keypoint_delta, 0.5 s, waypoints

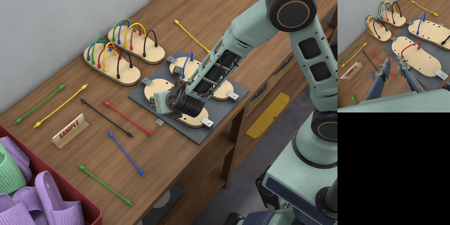R -25 1054 834, -28 74 61, 95 10 31, 25. Base. Camera 1191, 0 80 60, 100 0 0

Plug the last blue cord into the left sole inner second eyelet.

R403618399446436511433425538 B500500500
